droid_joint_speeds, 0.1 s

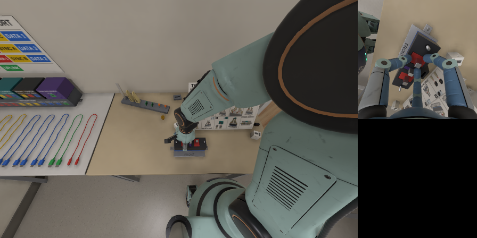R joints -33 15 137 -4 25 37, 270 182 110, 0 1 -100, 100 0 0, 30, tips 0 -23 146, 20 12 147, -20 11 146. Torso joints 318. Base. Head 0 58. Camera 37 210 705, 53 0 -85, 0 -100 0

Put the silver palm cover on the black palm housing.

[-0.01, -0.29, -0.16, 0.05, 0.46, 0.04, 0.77, 0.000, -0.023, 0.000, 0.011, 0.012, -0.010, -0.018, 0.010, 0.000, 0.000, 0.000, 0.000, 0.00, 0.00, 0.00]
